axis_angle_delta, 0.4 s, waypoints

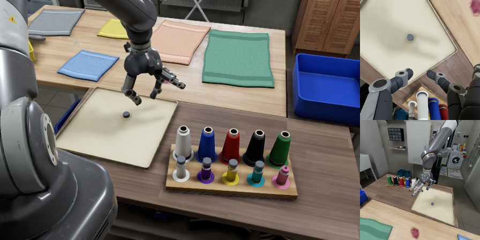R 621 115 960, 0 0 -100, 83 -56 0, 33, tips 0 -29 176, 30 125 157, 0 27 178, -30 124 158. Base. Camera -98 -311 1620, 68 28 -68, 39 -92 0

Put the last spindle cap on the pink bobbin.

position: 1.3 9.1 -6.3; rotation: 0.21 0.21 -0.96 1.4; gripper: 3.3; thumb: 0.0 0.0 0.0; index: 0.0 0.0 -0.1; middle: 0.0 0.0 0.0; ring: 0.0 0.1 -0.1
base: 0.0 0.0 0.0
